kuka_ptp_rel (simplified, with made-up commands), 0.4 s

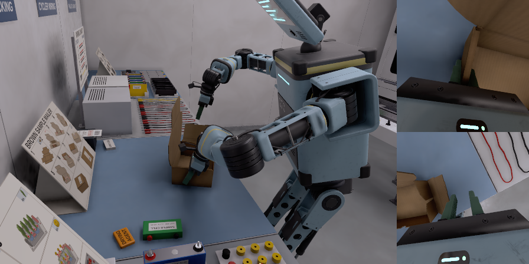R joints 108 61 -105 121 -108 73 -115, 442 -284 156, 26 -2 -97, -3 -100 1, 29. L joints 84 31 -101 107 41 -72 87, 468 108 25, 42 -1 -91, -3 -100 0, 10. Torso joints 490. Base. Camera 414 1043 647, 2 -92 -40, -100 -4 5

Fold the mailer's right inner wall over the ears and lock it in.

R: PTP_REL {A1 -0.84, A2 -0.17, A3 -0.26, A4 -0.02, A5 -1.22, A6 -0.68, A7 0.56}
L: GRIP(8.4)
